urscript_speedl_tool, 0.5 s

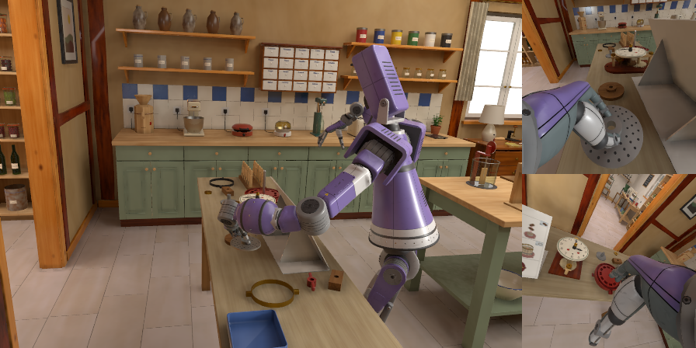R 379 407 2001, 0 100 0, -97 0 25, 96, tips 15 -12 123, 21 106 124, 4 106 125, -13 107 122. L -31 657 1396, 44 87 23, 43 1 -90, 19, tips 15 -22 124, 15 -69 125, 7 -44 66, -10 -42 58. Base. Camera 779, 1 27 96, 100 -5 0

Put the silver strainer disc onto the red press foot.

speedl(in_tool([0.000, 0.000, 0.000, 0.00, 0.00, 0.00]), a=5) # right
rq_move(0) # right
set_thumb([0.000, 0.000, 0.000]) # right
set_index([0.000, 0.000, 0.000]) # right
set_middle([0.000, 0.000, 0.000]) # right
set_ring([0.000, 0.000, 0.000]) # right
speedl(in_tool([0.104, 0.008, -0.173, -0.16, 0.00, 0.24]), a=5) # left
rq_move(242) # left
set_thumb([0.000, 0.000, 0.000]) # left
set_index([0.000, 0.000, 0.000]) # left
set_middle([0.000, 0.000, -0.003]) # left
set_ring([0.000, -0.001, -0.002]) # left
set_base([0.000, 0.000, 0.000])
